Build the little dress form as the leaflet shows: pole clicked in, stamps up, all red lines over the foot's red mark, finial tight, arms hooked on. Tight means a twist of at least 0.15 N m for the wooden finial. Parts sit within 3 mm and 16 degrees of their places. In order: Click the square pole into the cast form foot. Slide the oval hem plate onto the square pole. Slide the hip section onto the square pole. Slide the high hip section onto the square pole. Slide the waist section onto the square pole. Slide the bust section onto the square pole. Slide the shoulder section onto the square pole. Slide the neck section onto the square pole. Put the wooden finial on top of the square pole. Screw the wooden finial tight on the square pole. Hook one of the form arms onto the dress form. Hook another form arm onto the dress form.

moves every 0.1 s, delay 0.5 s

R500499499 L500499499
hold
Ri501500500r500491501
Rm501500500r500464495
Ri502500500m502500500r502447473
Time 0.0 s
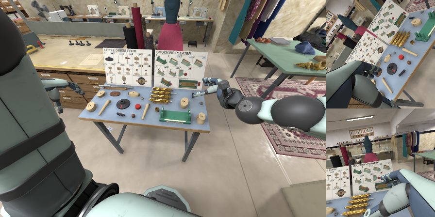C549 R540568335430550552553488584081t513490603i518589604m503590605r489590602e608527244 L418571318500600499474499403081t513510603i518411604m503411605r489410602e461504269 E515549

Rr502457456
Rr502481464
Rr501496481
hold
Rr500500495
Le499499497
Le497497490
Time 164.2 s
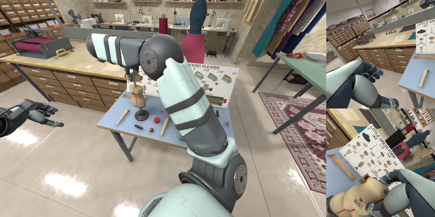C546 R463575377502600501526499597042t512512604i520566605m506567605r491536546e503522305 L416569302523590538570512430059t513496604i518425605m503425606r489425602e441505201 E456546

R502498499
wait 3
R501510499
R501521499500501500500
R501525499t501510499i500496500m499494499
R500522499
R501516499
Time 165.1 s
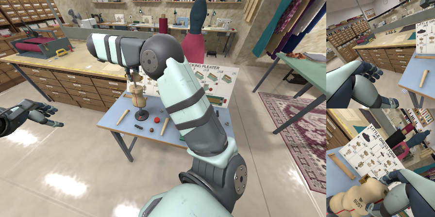C546 R463574377502600501526499597042t512512604i520566605m506566605r491536546e504522305 L416569302523590538570512430059t513496604i518425605m503425606r489425602e441505201 E456546

R501512498
R501508498
R501506499
hold
hold
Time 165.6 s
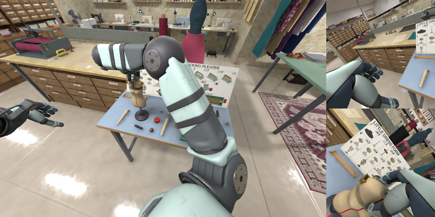C546 R463584377502600501527499596042t512512604i520566605m506566605r491536546e504524307 L416569302523590538570512430059t513496604i518425605m503425606r489425602e441505201 E456546

R501502499500500499500
hold
hold
R501500499500500500500
hold
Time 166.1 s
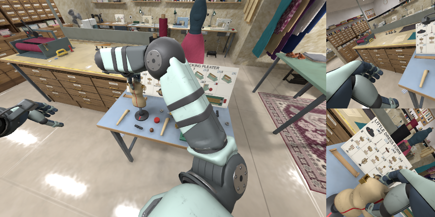C546 R463587377502600501527499596042t512512604i520566605m506566605r491536546e505524309 L416569302523590538570512430059t513496604i518425605m503425606r489425602e441505201 E456546

hold
R501500499
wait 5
Rt500505500i500498500m500497500
Rt500499500i500501500m500500501
Rm500501500
Ri500501500
Rt500499500i500501500m500501499
R501499499t500499500i500502500m500502500
Rt500495500i500505500m500506500r500500501
Rt500492500i500507500m500508500r500499504
Rt500494500i500506500m500506500r500499505
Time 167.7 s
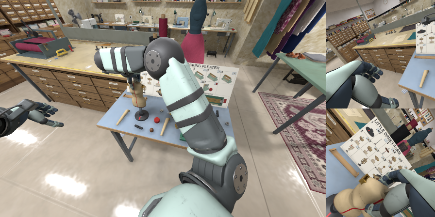C546 R463587377503600501527498596045t512510604i520567605m506567606r491536546e505524309 L416569302523590538570512430059t513496604i518425605m503425606r489425602e441505201 E456546

Rr500499504
Rr500499504
Rr500499504
hold
Rr500499502
hold
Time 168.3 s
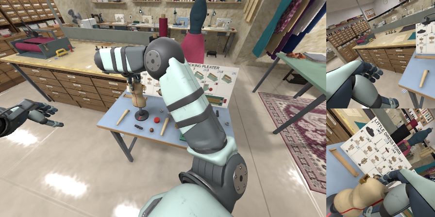C546 R463587377503600501527498596059t512503604i520574605m506575605r491536550e505524309 L416569302523590538570512430059t513496604i518425605m503425606r489425602e441505201 E456546

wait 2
Lt500502501i500497501m500499500r500502500
Lt500507500i501493500m501495500r500517496
Lt500511499i502491500m501490500r501533482
Lt500512499i502489499m502488500r502537462
Lm501491500r502523460
hold
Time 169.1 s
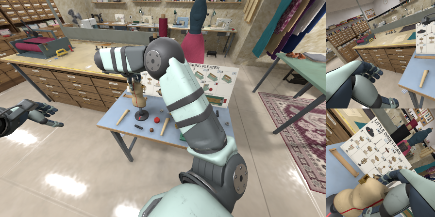C546 R463587377503600501527498596061t512502604i520575605m506576605r491534555e505524309 L416569302523590538570512430059t513496605i518424605m503425606r489425602e441505201 E456546

hold
Lr500500496
hold
hold
hold
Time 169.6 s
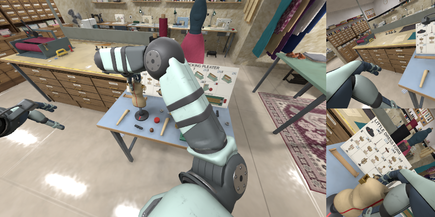C546 R463587377503600501527498596061t512502604i520575605m506576605r491534555e505524309 L416569302523590538570512430081t513510603i520411604m505411606r491466559e441505201 E456546

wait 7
R501493499 L502503501499504501500t500495501i500504501m500500499
R501485498 L504508504497509502500t500491501i500507501m500504499
R500476498 L508517509496513502500t500489501i500510501m500507500
R501469498 L511525514495515503500t500489500i500510500m500510500
R505467496499500500500 L514532517495516503500t500489500i500510500m500511500
R507469495499500501500 L515536518496516504500t500494500i500511500m500511500
R504475499 L516538518496516504500t500494500i500505500m500511500
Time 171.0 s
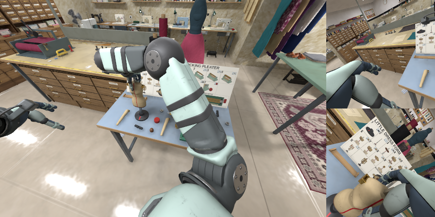C546 R463586377503600501527498596061t512502604i520575605m506576605r491534555e504524308 L416570303523590537568512428081t513509603i520412605m505411606r491466555e440505201 E456546

R498482502501500500500 L517540518496516504500t500496500i500504500m500505500
R495492503 L516541518497515504500t500498500i501500500m501500500
R497497501500500499500 L514542518497515504500t500492500i500504500m500502500
L515543518497515505500t500499500i500501500m500502500
L515543517497515505500t500496500i500503500m500503500
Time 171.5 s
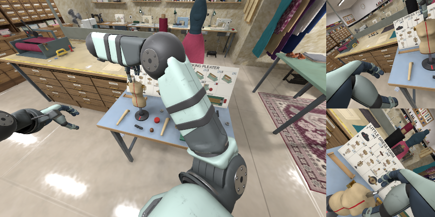C546 R464572376502600500527499596061t512502604i520575605m506576605r491534555e504521303 L422584310526594523547508412054t513493604i520428605m505425605r491466555e435510213 E456546

L515542516498515505500t500503500i500499500m500501500
L515542515498515505500t500502500
R501500498 L512540513498514505500
L511535511499513505500
L508524508500511504500
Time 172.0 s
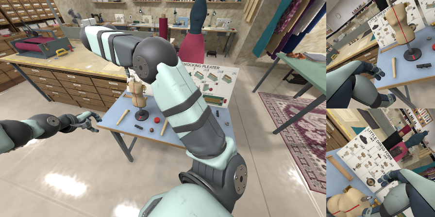C546 R463567377503600501527499596061t512502604i520575605m506576605r491534555e501523302 L430608320523597508517504401042t513487604i520433605m505432605r491466555e431524235 E456546

L505513504500509503500
L502505500
hold
L500499498500500500500
hold
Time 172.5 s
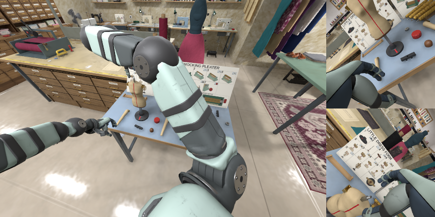C546 R463567377503600501527499596061t512502604i520575605m506576605r491534555e501522302 L437629327516599499490501400044t513489604i520432605m505432605r491466555e432539248 E456546

hold
hold
hold
hold
R500500497
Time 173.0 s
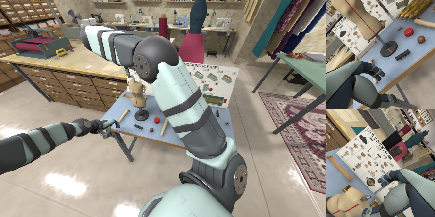C546 R463567377503600501527499596061t512502604i520575605m506576605r491534555e501522302 L437631328514599498485500401044t513489604i520432605m505432605r491466555e432540249 E456546

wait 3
B500500497
B500500489
B500500476
B500500463
B500500452
B499500442
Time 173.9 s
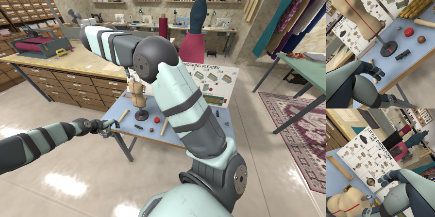C546 R463567377503600501527499596061t512502604i520575605m506576605r491534555e500522302 L437631328514599498485500401044t513489604i520432605m505432605r491466555e432540249 E456546

B499500434
R502499498 B500500427
B500500423
B500500420
B499500420
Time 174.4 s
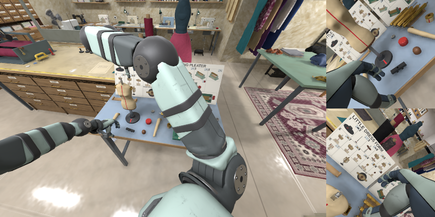C546 R463567377503600501527499596061t512502604i520575605m506576605r491534555e499522301 L437631328514599498485500401044t513489604i520432605m505432605r491466555e431540247 E456546

B499500422
B499500427
B500500434
B500500443
B500500452
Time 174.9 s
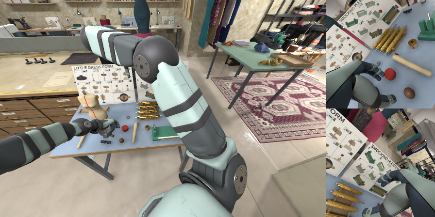C546 R463567377503600501527499596061t512502604i520575605m506576605r491534555e498522301 L437631328514599498485500401044t513489604i520432605m505432605r491466555e431540246 E456546

B500500463
B500500476
B500500488
hold
hold
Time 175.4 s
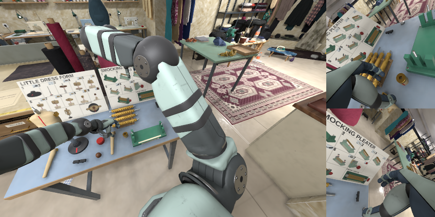C546 R463567377502600501527499596061t512502604i520575605m506576605r491534555e499522301 L437631328513599498485500401044t513489604i520432605m505432605r491466555e431540247 E456546

hold
hold
hold
E504500
E524499
